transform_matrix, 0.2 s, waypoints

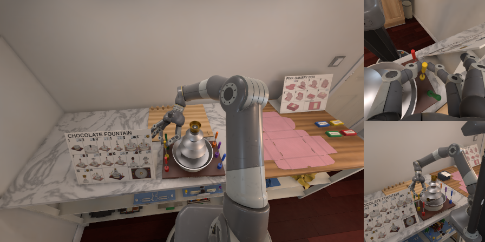R 448 264 189, -71 33 -61, 40 92 3, 8, tips 0 -17 176, 30 95 176, 0 15 178, -30 95 176. Base. Camera 21 160 782, 70 3 -71, 4 -100 0
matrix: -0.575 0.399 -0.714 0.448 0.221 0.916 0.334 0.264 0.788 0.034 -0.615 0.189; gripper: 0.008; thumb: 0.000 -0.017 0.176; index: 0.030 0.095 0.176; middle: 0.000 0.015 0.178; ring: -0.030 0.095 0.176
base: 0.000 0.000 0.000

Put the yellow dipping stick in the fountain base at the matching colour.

matrix: -0.575 0.399 -0.714 0.448 0.221 0.916 0.334 0.265 0.788 0.034 -0.615 0.186; gripper: 0.000; thumb: 0.000 -0.007 0.172; index: 0.030 0.096 0.175; middle: 0.000 -0.001 0.172
